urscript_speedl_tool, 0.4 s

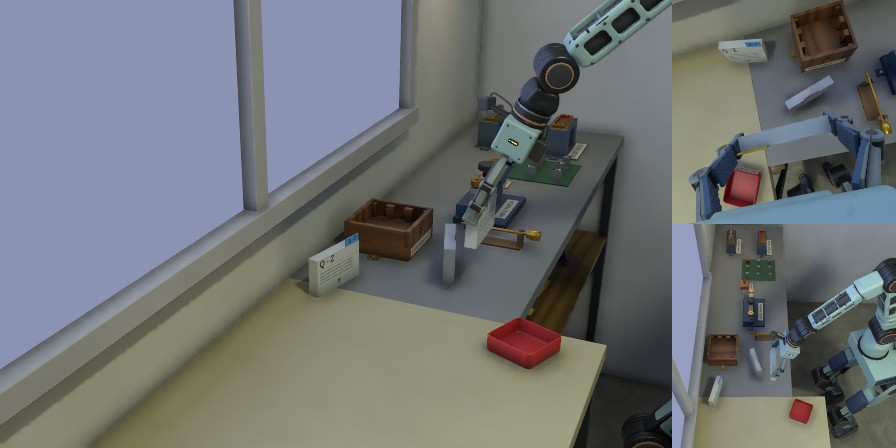R 255 577 1449, -36 92 15, 40 0 92, 124. Base. Camera 1551, 0 39 92, 100 0 0

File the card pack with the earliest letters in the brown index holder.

speedl(in_tool([0.169, 0.131, -0.006, 0.04, 0.17, 0.05]), a=5)
rq_move(41)
set_base([0.000, 0.000, 0.000])
